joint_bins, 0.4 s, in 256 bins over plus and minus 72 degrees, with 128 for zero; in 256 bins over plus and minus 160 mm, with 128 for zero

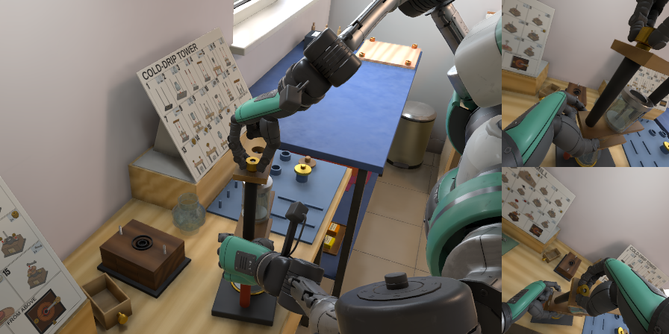R joints 145 4 -107 97 101 -75 92, 418 114 1157, 0 0 -100, 100 -5 0, 14, tips 17 31 124, 24 60 125, 5 62 125, -10 43 56, -22 41 51. L joints -31 119 5 140 149 30 16, 419 118 982, 20 -82 -53, -97 -24 0, 35, tips 17 -11 125, 17 -77 125, 6 -45 62, -10 -43 56, -22 -42 51. Torso joints 269. Base. Camera 186 704 1565, 31 -78 -55, -92 -40 4

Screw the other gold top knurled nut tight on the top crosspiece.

129 124 127 125 130 123 135 0 127 130 127 128 127 127 128 127 127 128 128 128 128 128 128 128 128 128 128 128 128 128 53 128 128 128 128 128 128 128 128 128 128 128 128 128 128 128 128 128 128 128
